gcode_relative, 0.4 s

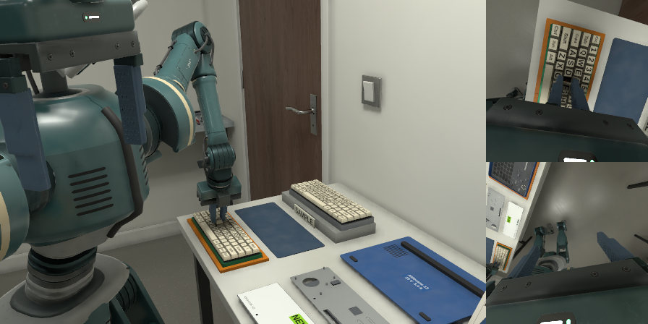R 330 -254 492, 0 0 -100, 0 -100 0, 110. L 32 479 50, -24 24 -94, 70 71 0, 17. Base. Camera 608 -537 599, -41 85 -32, 91 41 -6

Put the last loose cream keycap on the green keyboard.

T2 G91 G1 X-3.7 Y4.8 Z-4.5 A0.3 B-0.4 C0.0 S8.7
